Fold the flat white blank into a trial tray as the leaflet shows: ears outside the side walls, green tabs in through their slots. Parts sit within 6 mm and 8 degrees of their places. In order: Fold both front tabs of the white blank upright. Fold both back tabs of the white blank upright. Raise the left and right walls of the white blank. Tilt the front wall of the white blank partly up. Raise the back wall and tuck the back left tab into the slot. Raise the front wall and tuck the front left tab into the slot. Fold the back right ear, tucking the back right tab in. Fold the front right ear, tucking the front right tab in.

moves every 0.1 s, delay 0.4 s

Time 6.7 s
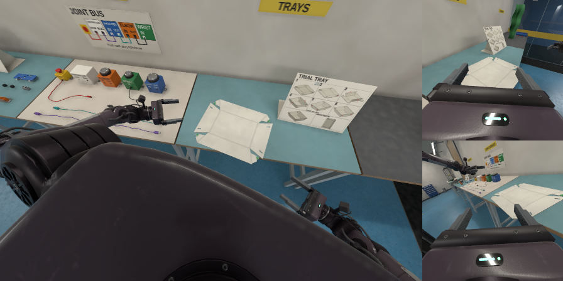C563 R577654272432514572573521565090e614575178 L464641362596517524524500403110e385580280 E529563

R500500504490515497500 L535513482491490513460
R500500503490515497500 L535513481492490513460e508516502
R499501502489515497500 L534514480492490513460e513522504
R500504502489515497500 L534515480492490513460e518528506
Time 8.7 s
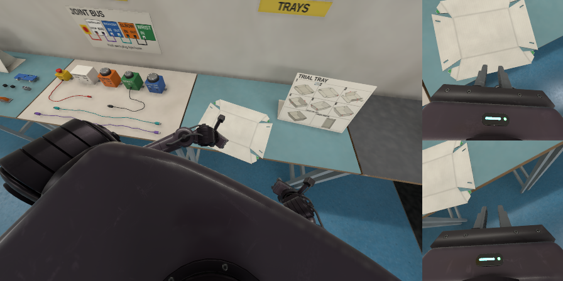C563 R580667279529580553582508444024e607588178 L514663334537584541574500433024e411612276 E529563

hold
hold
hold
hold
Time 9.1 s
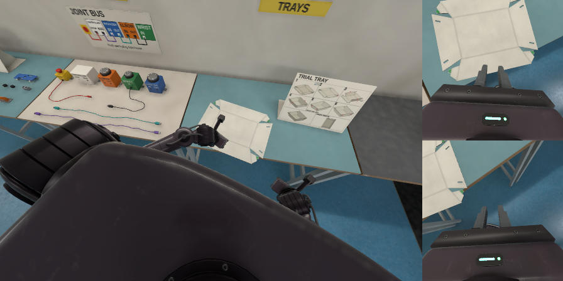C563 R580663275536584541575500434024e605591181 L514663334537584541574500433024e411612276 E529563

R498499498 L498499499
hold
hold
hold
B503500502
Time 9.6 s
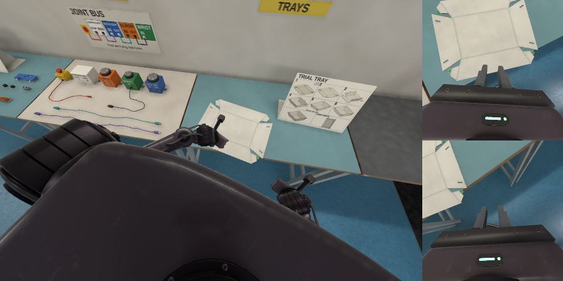C563 R580663275536584541575500433024e605591181 L514663334537584541574500433024e411612276 E529563

B510501508
L500500500 B521501517
B531502525
B539503531
B545503535
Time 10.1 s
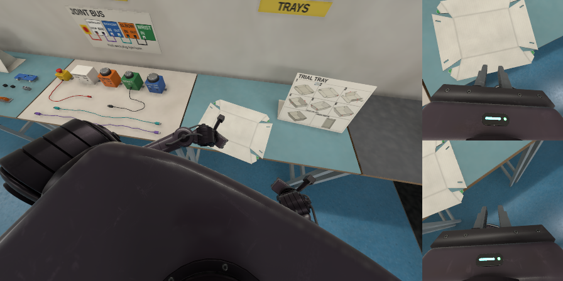C563 R580663275536584541575500434024e606591182 L513663335537584541574500433024e411612277 E529563

B549503538
B550504540
B549505540
B547504539
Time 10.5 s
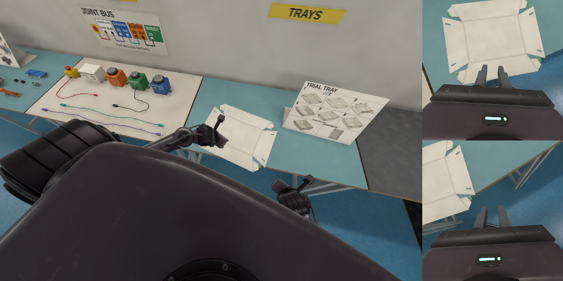C563 R580663276536584541575501434024e606591183 L514662335537584541574500433024e412612278 E529563

B543503535
L498499498 B536503529
B528502522
B519501515
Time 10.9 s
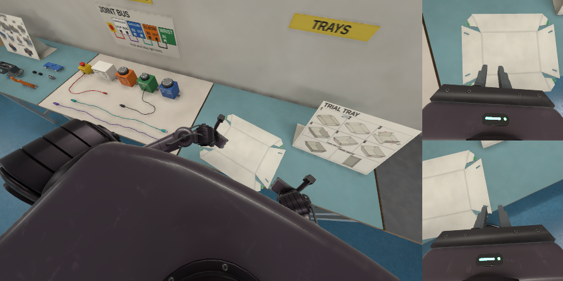C563 R579663275536584541575500434024e607591185 L513663334536584541574500433024e411612277 E529563

B508500507
hold
hold
hold
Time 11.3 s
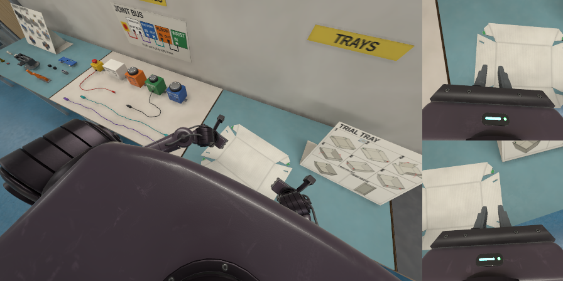C564 R579663274536584541575500434024e605591180 L513663333537584540574500433024e410611275 E529563

hold
hold
hold
hold
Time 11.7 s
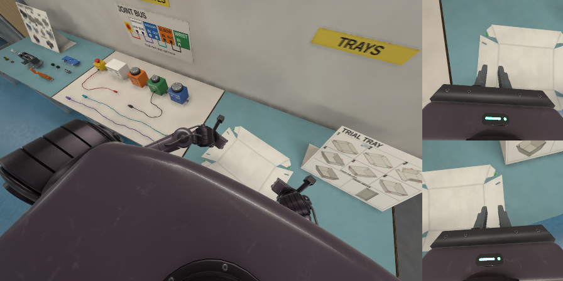C563 R580662275536584541575500434024e606591181 L513662334537584541574500433024e410611276 E529563

hold
hold
hold
R499503500 L500503500
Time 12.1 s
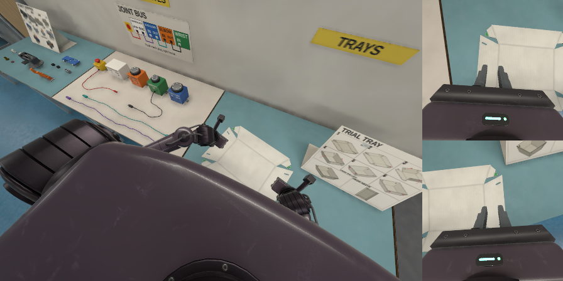C563 R580663275536584541575500433024e605591181 L513663334537584541574500433024e411612276 E529563

R499509500e499510500 L500509500e501510500
R499515499e500518499 L499515500e501519499
R499520499e500522500 L499520499e501522500
R499525499e499523501 L499525499e500520502
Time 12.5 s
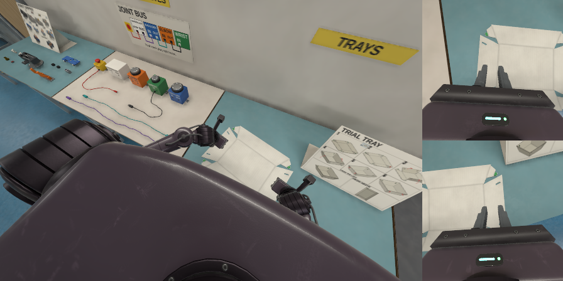C563 R580663275536584541575500434024e606591181 L513663334537584541574500433024e411612276 E529563

R499525499e499523501 L499525499e500520502
R499521499e499522500 L499521499e501521501
R499520499e500521500 L500520499e501521500
R499519499e500521500 L499519499e501521500
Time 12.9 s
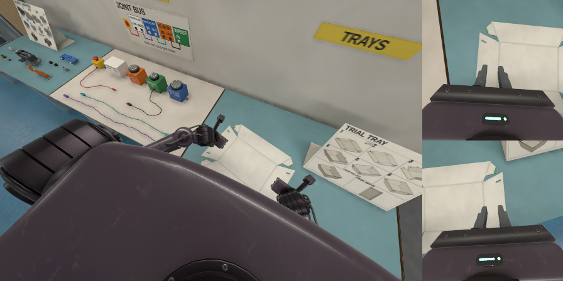C563 R580663275536584541575500434024e606591181 L513663334537584541574500433024e411612276 E529563

R499519499e500521500 L499519499e501521500
R499519499e499521500 L499519499e501521500
R499519500e499521500 L500520499e501521500
R499519500e499521500 L500519499e501521500
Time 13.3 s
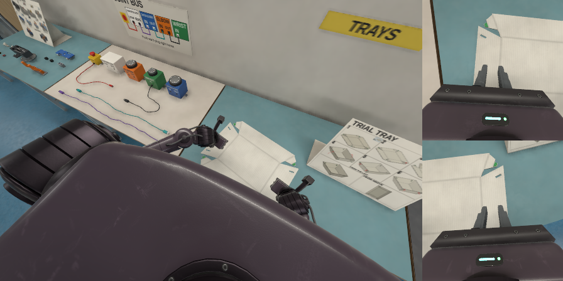C563 R580665275536584541575500434024e605592181 L513664334537584541574500433024e411611277 E529563

R499515499e500519499 L499515499e502522498
R499508499e500513499 L499508500e502517497
hold
L500499499
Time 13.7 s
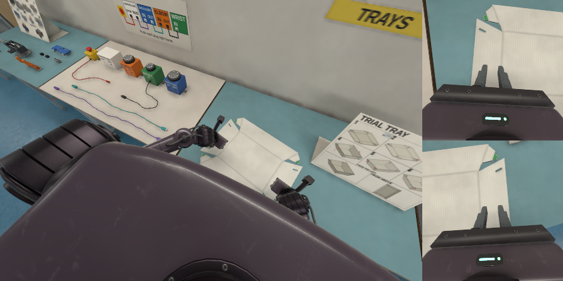C563 R580664275536584541575500434024e605592181 L513664334537584541574500433024e411611277 E529563

hold
hold
hold
E491497
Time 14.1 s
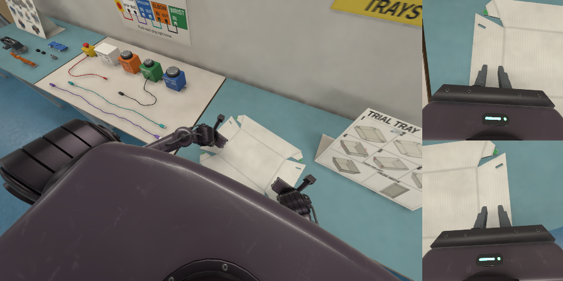C563 R580662275536584541575500434024e606591181 L513662334537584541574500433024e411612276 E529563

E467490
E436480
E411473
R499499499 E405471
E421476
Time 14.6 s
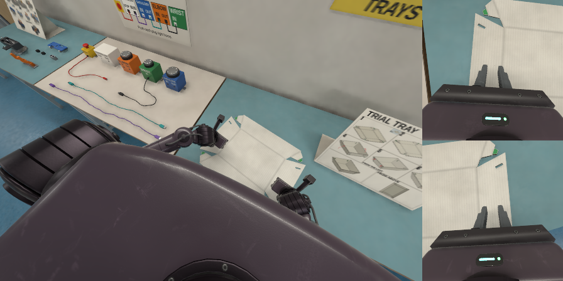C563 R579663276536584541575500434024e606591182 L513663334536584541575500433024e411612275 E528563

hold
hold
hold
hold
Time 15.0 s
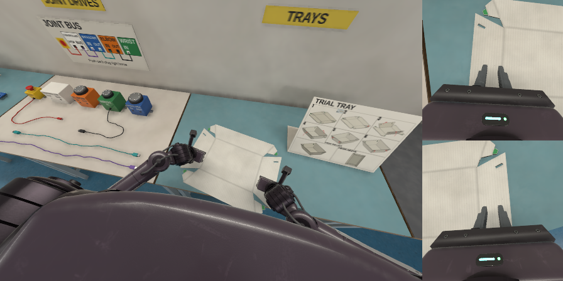C558 R561665298521584550592500462024e617593218 L479664332521584550592500461024e402614244 E510557

hold
hold
hold
R499509500 L499509500
